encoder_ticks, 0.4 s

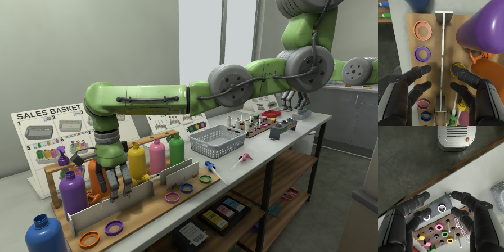R joints -1 -9 80 37 128 137 39, 527 -192 1039, 0 0 -100, 0 100 0, 41, tips 18 -29 147, 18 28 147, -18 28 147, -18 -28 147. L joints 78 -1 67 24 145 109 -84, 178 658 927, 0 0 -100, 87 49 0, 38, tips 19 27 147, 18 -27 147, -18 -27 147, -18 27 147. Torso joints 835. Base. Camera -348 569 1276, 92 -22 -31, -23 -97 0
2041,1946,2956,2465,3505,3609,2488,41,18,-29,147,18,28,147,-18,28,147,-18,-28,147,2936,2033,2813,2319,3696,3288,1097,38,19,27,147,18,-27,147,-18,-27,147,-18,27,147,835,0,0,2048

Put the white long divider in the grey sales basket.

2041,1946,2956,2464,3505,3609,2488,41,18,-29,147,18,28,147,-18,28,147,-18,-28,147,2935,2032,2810,2320,3697,3285,1099,26,19,18,147,18,-19,147,-18,-19,147,-18,19,147,835,0,0,2048
